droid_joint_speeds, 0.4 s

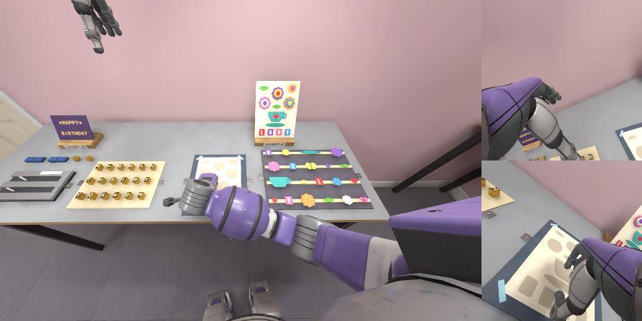R joints 31 5 -60 99 -14 -93 69, 382 50 46, 0 0 -100, 98 -19 0, 28, tips 15 17 107, 16 77 108, 6 43 75, -10 40 66. L joints 99 34 -49 85 58 -103 36, 553 182 492, 0 0 -100, -100 0 0, 96, tips 15 12 123, 21 -106 124, 4 -106 125, -13 -107 122. Torso joints 532. Base. Head -11 52. Camera 87 -15 596, 61 -12 -78, -20 -98 0

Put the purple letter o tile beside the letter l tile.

[-0.23, 0.61, 0.34, 0.58, 0.23, 0.09, -0.22, 0.70, 0.000, 0.000, 0.000, 0.000, 0.000, 0.000, 0.000, 0.000, 0.000, 0.000, 0.000, 0.000, -0.01, 0.00, 0.00, -0.01, 0.00, 0.01, 0.00, 0.00, 0.000, 0.000, 0.000, 0.000, 0.000, 0.000, 0.000, 0.000, 0.000, 0.000, 0.000, 0.000, 0.001, 0.000, 0.000, 0.000, 0.00, 0.00]
